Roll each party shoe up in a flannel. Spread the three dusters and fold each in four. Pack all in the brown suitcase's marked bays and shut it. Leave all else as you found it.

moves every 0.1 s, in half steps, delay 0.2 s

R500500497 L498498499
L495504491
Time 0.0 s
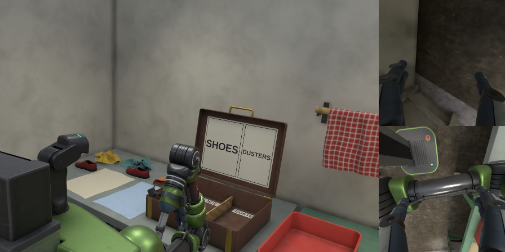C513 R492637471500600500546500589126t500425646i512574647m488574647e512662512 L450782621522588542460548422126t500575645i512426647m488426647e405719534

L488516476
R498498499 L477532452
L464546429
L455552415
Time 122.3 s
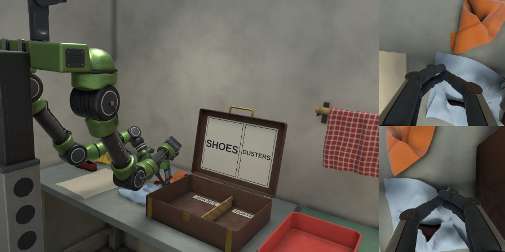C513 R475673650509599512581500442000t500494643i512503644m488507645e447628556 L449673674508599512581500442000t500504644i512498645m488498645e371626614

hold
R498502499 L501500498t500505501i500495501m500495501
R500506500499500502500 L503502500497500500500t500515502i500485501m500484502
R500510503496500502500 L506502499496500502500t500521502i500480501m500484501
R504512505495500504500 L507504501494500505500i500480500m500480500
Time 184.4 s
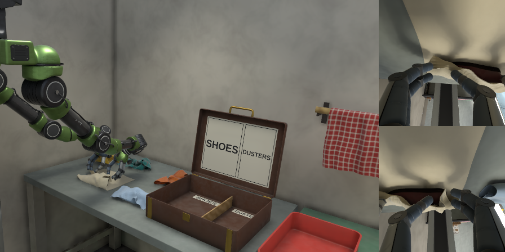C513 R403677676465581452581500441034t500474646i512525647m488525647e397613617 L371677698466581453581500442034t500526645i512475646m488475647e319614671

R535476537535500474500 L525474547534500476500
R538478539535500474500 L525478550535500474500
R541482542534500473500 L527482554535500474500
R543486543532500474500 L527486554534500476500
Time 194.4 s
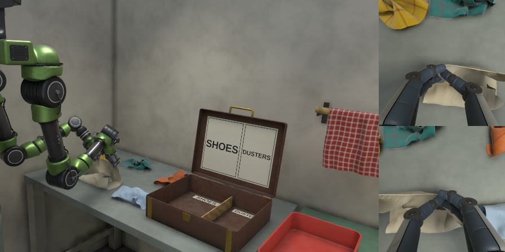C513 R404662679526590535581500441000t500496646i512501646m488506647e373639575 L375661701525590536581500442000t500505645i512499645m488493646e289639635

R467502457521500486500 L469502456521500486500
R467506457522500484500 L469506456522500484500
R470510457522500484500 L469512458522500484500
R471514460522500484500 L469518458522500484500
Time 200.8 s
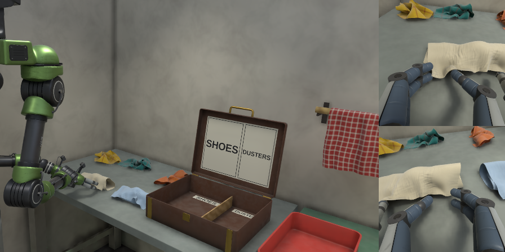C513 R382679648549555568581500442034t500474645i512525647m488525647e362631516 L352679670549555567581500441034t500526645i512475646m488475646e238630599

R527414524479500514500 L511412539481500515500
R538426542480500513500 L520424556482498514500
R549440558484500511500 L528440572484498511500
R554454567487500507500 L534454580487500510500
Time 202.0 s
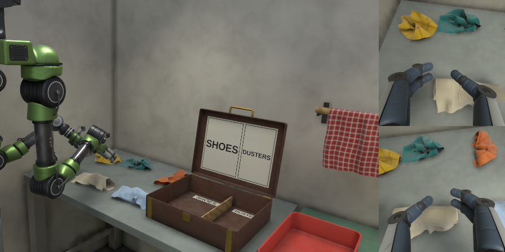C513 R402650672537577552581500442034t500474645i512525647m488525647e366641559 L363650699537578551581500441034t500526645i512475646m488475646e276641622

R556468571494500505500 L541468585492500504500
R555468573492500507500 L539470583492500504500
R557470574492500507500 L539470583492500507500
R555470570494500505500 L538470582492500507500
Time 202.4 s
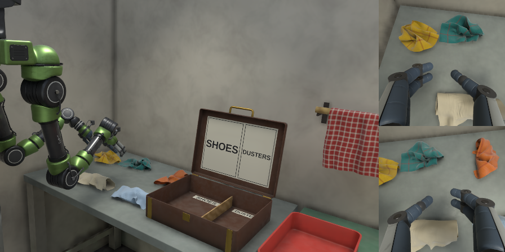C513 R412645684534581547581500442034t500474645i512525647m488525647e375638577 L371645714535581547581500441034t500526645i512475646m488475646e289639638

R545474560495500504500 L535474570
R536478545495500504500 L525478552496500502500
R520486526 L514486528
L504492511499500502500
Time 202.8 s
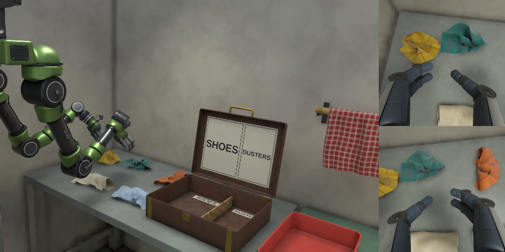C513 R421640697532584544581500442034t500474645i512525647m488525647e383632593 L377641729532585543581500441034t500526645i512475646m488475646e299633653

hold
hold
hold
B501500500
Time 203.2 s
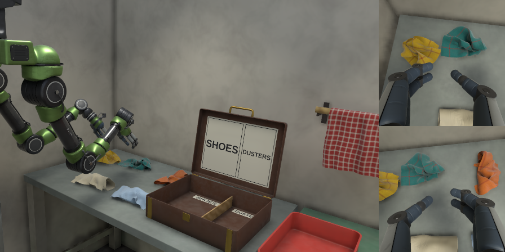C513 R424639700531585542581500442034t500474645i512525647m488525647e386629597 L379639732531585542581500441034t500526645i512475646m488475646e302630657

B507500500
B518501500
L502500501 B530501500
B539501500
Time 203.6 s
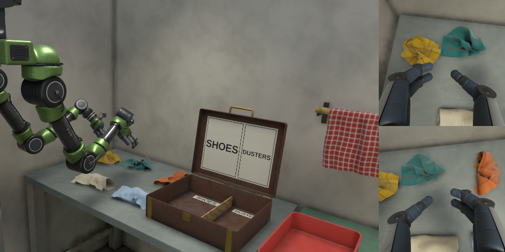C513 R424638701531585542581500442034t500474645i512525647m488525647e386629598 L380639733531585542581500441034t500526645i512475646m488475646e302630658

B545501500
B546502500
B542502500
B534501500
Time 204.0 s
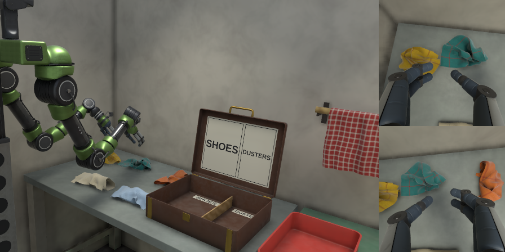C513 R433639714531585542581500442034t500474645i512525647m488525647e395629611 L389639746531585542581500441034t500526645i512475646m488475646e311630671

B523501500
B511500500
hold
hold
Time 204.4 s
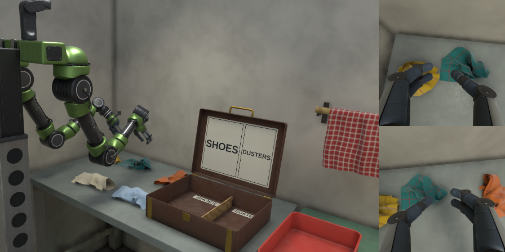C513 R441639727530585542581500442034t500474645i512525647m488525647e403630623 L397639759531586542581500441034t500526645i512475646m488475646e319630683

hold
hold
hold
hold
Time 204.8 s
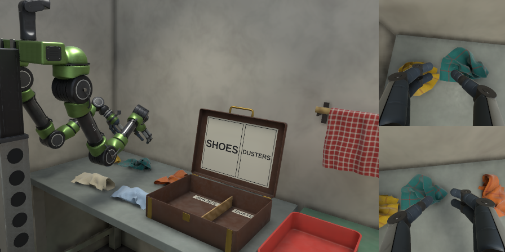C513 R441638726531585543581500442034t500474645i512525647m488525647e403630623 L397638758531585542581500441034t500526645i512475646m488475646e320630683

hold
hold
hold
hold
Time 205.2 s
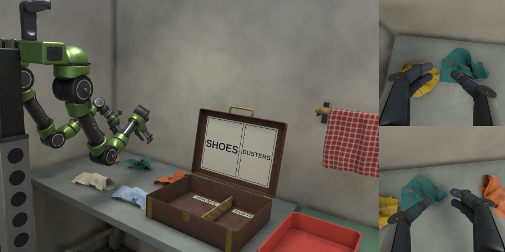C513 R442639727531585542581500442034t500474645i512525647m488525647e404629624 L397639759531585542581500441034t500526645i512475646m488475646e320630684

hold
hold
L499510494495500504500
L500524487489500507500
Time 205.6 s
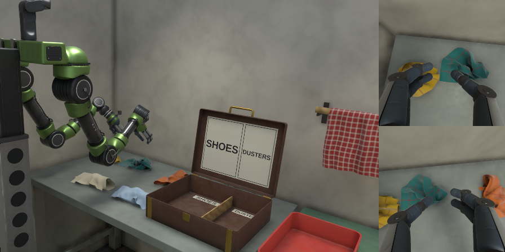C513 R442639727531585542581500442034t500474645i512525647m488525647e404629624 L397639759531585542581500441034t500526645i512475646m488475646e320630683

L502544481482500514500
L503558477477500517500
L505568474473500519500
L506570472471500521500
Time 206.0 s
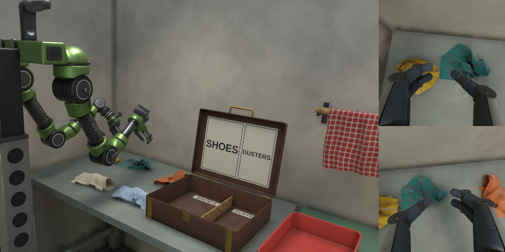C513 R442639727531585542581500442034t500474645i512525647m488525647e404629624 L397643757528589537581500441034t500526645i512475646m488475646e320630684

L505570471470500522500
L504570472470500522500
L504570472471500521500
L504570472471500521500
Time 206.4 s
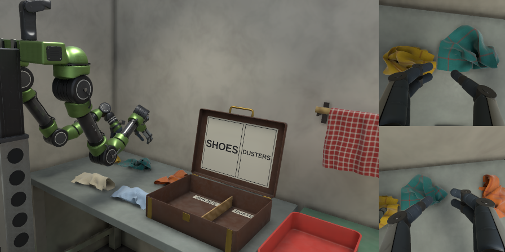C513 R442639727531585542581500442034t500474645i512525647m488525647e404629624 L398655753516596522581500441034t500526645i512475646m488475646e324628686

L503560477477500517500
L502546481482500514500
L501526488489500507500
L499510494495500504500
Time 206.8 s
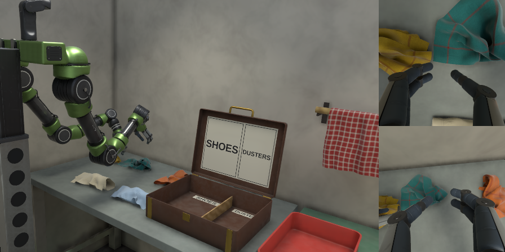C513 R442639727531585542581500442034t500474645i512525647m488525647e404629624 L399668748504600505581500441034t500526645i512475646m488475646e328624689

hold
L498498499
hold
hold
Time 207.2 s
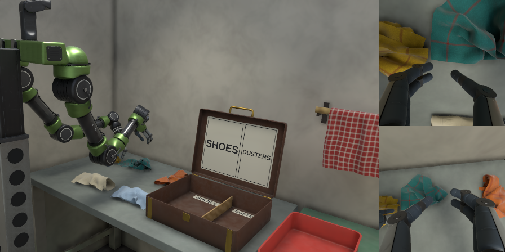C513 R442639727531585542581500442034t500474645i512525647m488525647e404630624 L399671747500600500581500441034t500526645i512475646m488475646e329623691

L500504500
L503512500
L504522501
L504530501
L506534502
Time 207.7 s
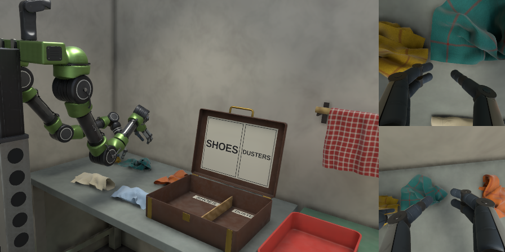C513 R442639727531585542581500442034t500474645i512525647m488525647e404630624 L399673747500600500581500441034t500526645i512475646m488475646e329623691

L506536502
L509536502
L507536501
L507530501
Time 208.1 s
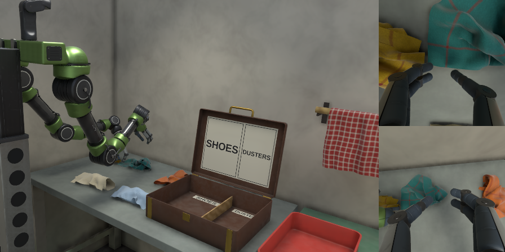C513 R442639727531585542581500442034t500474645i512525647m488525647e404629624 L400679747500600500581500441034t500526645i512475646m488475646e330622691

L504522501
hold
hold
hold
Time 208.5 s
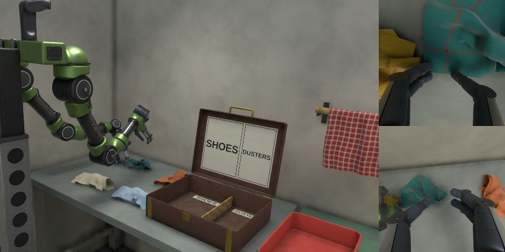C513 R442639727531585542581500442034t500474645i512525647m488525647e404630624 L402684748500600500581500441034t500526645i512475646m488475646e331621692

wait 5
L497500498t500501500i500499500m500499500
L497502498
L500506497
L500506497
L500508497
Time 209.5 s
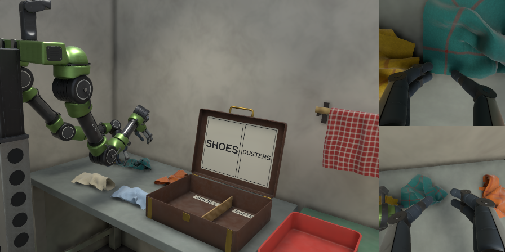C513 R442639727531585542581500442034t500474645i512525647m488525647e404630624 L401685748500600500581500441035t500527645i512474646m488474646e331621692

L498510499
L498508499
L498506499500500500500
Li500499501
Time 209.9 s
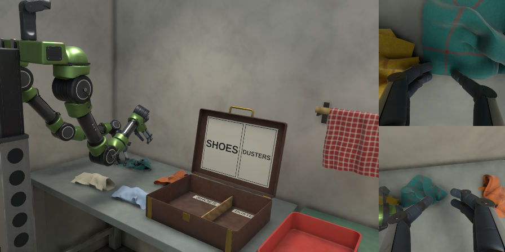C513 R441639727531585542581500442034t500474645i512525647m488525647e404629624 L402685748500600500581500442036t500527645i512474646m488474646e331621692

Lt500497500i500501501m500502500
L498506496t500493499i500504500m500505499
hold
hold
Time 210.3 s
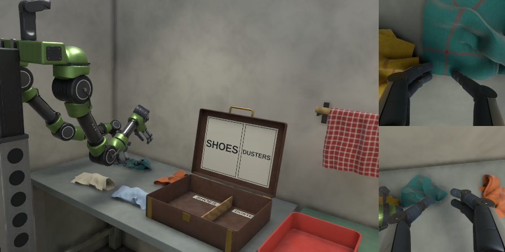C513 R442639727531585542581500442034t500474645i512525647m488525647e404629624 L402685748500600501581500442035t500527645i512475646m488474646e331621692

Lt500499500m500502500
hold
Lt500501501i500500501m500500501
L498506496t500498500i500502501m500502500
Lt500494498i500506499m500506499
Lt500490497i500509499m500509498
Lt500491497
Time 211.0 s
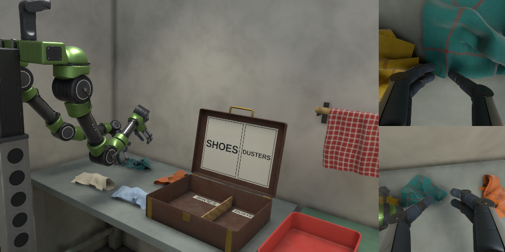C513 R442639727531585542581500442034t500474645i512525647m488525647e404629624 L402685748500600501581500442025t500520644i512478645m488479646e331621692

Lt500493498i500506499m500507498
L499506494t500495499i500505500m500505499
Lt500496499i500504500m500504499
Lm500503500
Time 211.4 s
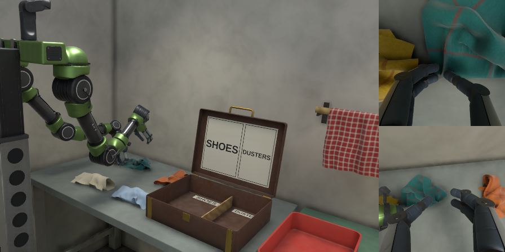C513 R442639727531585542581500442034t500474645i512525647m488525647e404629624 L402686748500600501581500442007t500511641i512487644m488487644e331621692

L499506494t500496499i500503500m500503500
L501506496i500503500m500503500
hold
L501506496t500496499i500504500m500503499
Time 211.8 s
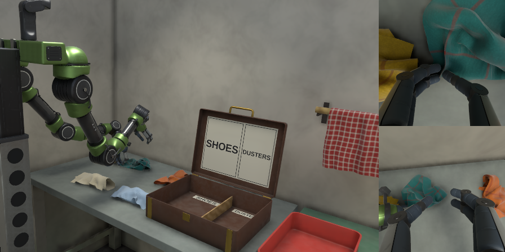C513 R442639727531585542581500442034t500474645i512525647m488525647e404629624 L402686748500600501581500442002t500509641i512490643m488491644e331621692

hold
L501506493m500503499
Lm500504499
L499508494t500496499
hold
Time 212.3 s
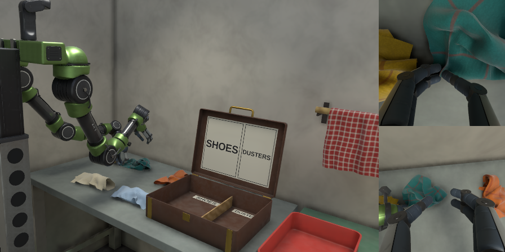C513 R442639727531585542581500442034t500474645i512525647m488525647e404629624 L402686748500600501581500442000t500508642i512490644m488492644e332621692

Li500504499
L499506494t500495498i500505499
Lm500504499
hold
L498506496
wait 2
R499498484504496498500 L496490495
R498498470508492496500 L496470492
R498496448513488493500 L496440492501500498500t500494498
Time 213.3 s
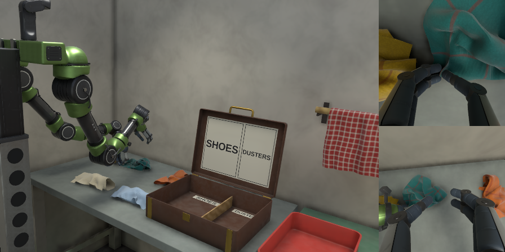C513 R442639727531585542581500442034t500474645i512525647m488525647e404629624 L402686747500600501581500442000t500508642i512490644m488492644e332621692

R497494432517484491500 L496416489505500496500i500504499
R498494420520482490500 L494404485512498491500
R497494419520480490500 L495402484519496489500i500505499m500505498
R497496422520480490500 L495402484524496486500
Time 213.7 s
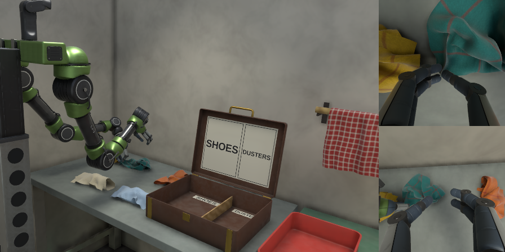C513 R442638720531581550585501447034t500474645i512525647m488525647e401633616 L402678747501600502581500442000t500508642i512491644m488492645e330623690

R495496425521480489500 L494402485526496482500
R492494428523480490500 L494402485527494481500t500493497
R487492432523480490500 L492402484527494481500i500505498
R483492437523480493500 L495402484529494482500m500506498
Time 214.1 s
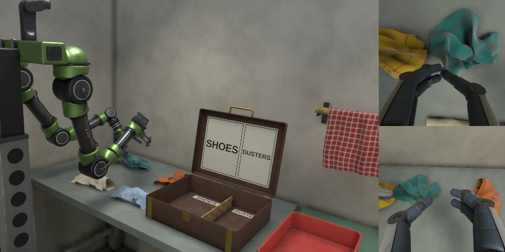C513 R441637707528572563591501458034t500474645i512525647m488525647e397638602 L402661744509599515582501443000t500508643i512492645m488492645e326628684

R480490444523480493500 L495404484529494482500
R478488450525480494500 L495404484530494480500
R475488453525480494500 L494404485530494480500
R473488456525480497500 L494404485531492483500i500506498
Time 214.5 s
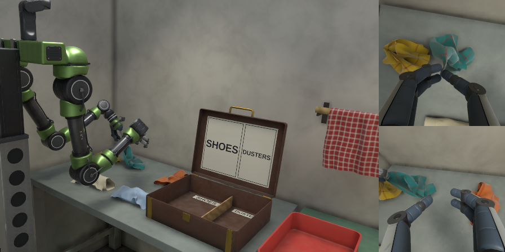C513 R438636696523561576595502469034t500474645i512525647m488525647e390640591 L401644742519593532585501447000t500508643i512491645m488492645e322631678

R471488460525480497500 L494404485531492483500
R468486463525480497500 L494404488529490485500
R467486464525480497500 L494404488529490485500
R466486469525480497500 L494402488529488485500
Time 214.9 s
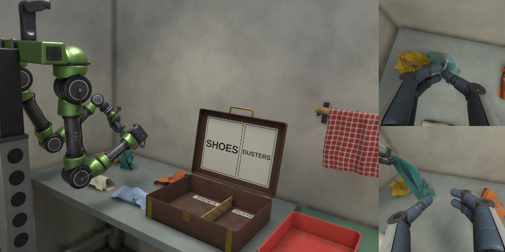C513 R434633688515548587598503481034t500474645i512525647m488525647e384641584 L400627740527583549587501450000t500508643i512492645m488492645e321633674

R465488470525480497500 L493402489531486486500
R465486470525480497500 L493402489531486486500
R463486469525480497500 L493404489531486486500
R466486469525480497500 L493404489531488486500
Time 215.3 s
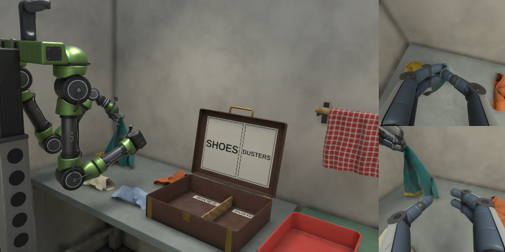C513 R428631683505534594600503494034t500474645i512525647m488525647e378641580 L400610739530570564590501457000t500508643i512492645m488492645e322633672

R466488472524480498500 L495408491531488486500
R471488475521482499500 L493420492527490488500
R476490482517486498500 L495438494520492490500
R486494489 L496462495512494494500
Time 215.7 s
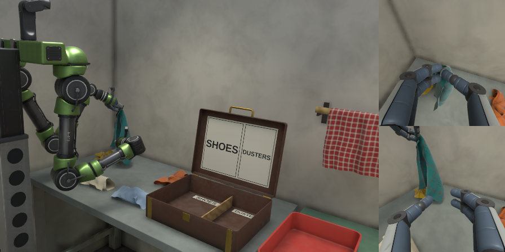C513 R422628678494519598600501506034t500474645i512525647m488525647e374640577 L399593738530555578593501464000t500508643i512492645m488492645e325633671

hold
R497498498
hold
hold
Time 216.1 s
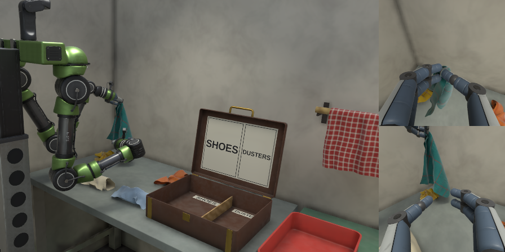C513 R419627676488512599599500512034t500474645i512525647m488525647e373640577 L398585737528546584595500468000t500508643i512492645m488492645e327632670

hold
hold
hold
hold
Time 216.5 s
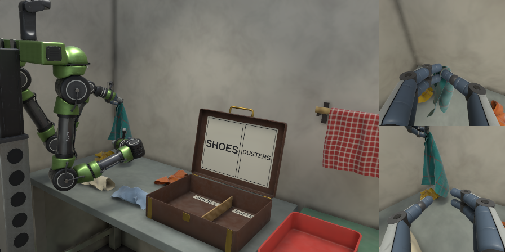C513 R419627676488512599599500512034t500474645i512525647m488525647e373640577 L399585737528546584595500468000t500508643i512492645m488492645e327632670

hold
hold
hold
hold
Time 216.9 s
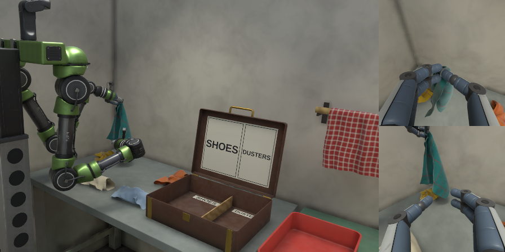C513 R419627676488512599599500512034t500474645i512525647m488525647e373640577 L399585737528546584595500468000t500508643i512492645m488492645e327632670

hold
hold
hold
hold
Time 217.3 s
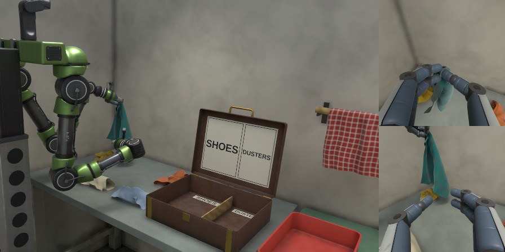C513 R419627676488512599599500512034t500474645i512525647m488525647e373640577 L399585737528546584595500468000t500508643i512492645m488492645e327632670

hold
hold
hold
hold
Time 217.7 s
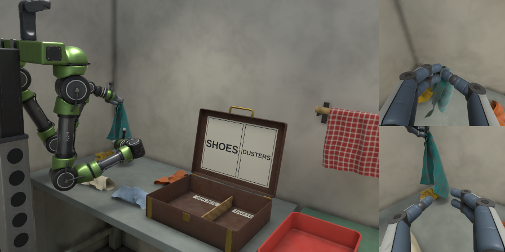C513 R419627676488512599599500512034t500474645i512525647m488525647e373640577 L399585737528546584595500468000t500508643i512492645m488492645e327632670

hold
hold
hold
hold
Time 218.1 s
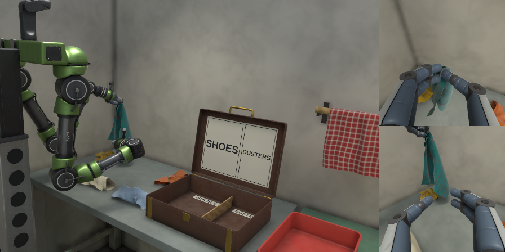C513 R419627676488512599599500512034t500474645i512525647m488525647e373640577 L399585737528546584595500468000t500508643i512492645m488492645e327632670

hold
hold
hold
hold
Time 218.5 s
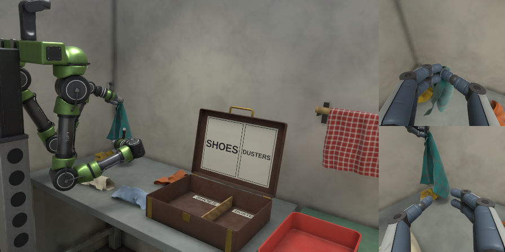C513 R419627676488512599599500512034t500474645i512525647m488525647e373640577 L399585737528546584595500468000t500508643i512492645m488492645e327632670

hold
hold
hold
hold
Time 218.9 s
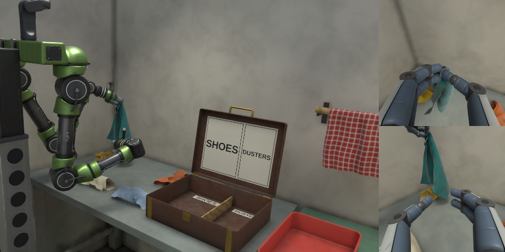C513 R419627676488512599599500512034t500474645i512525647m488525647e373640577 L399585737528546584595500468000t500508643i512492645m488492645e327632670

hold
hold
hold
hold
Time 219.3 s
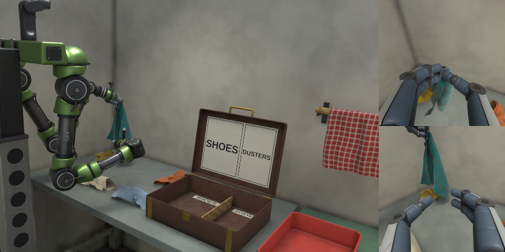C513 R419627676488512599599500512034t500474645i512525647m488525647e373640577 L399585737528546584595500468000t500508643i512492645m488492645e327632670

hold
hold
hold
hold
hold
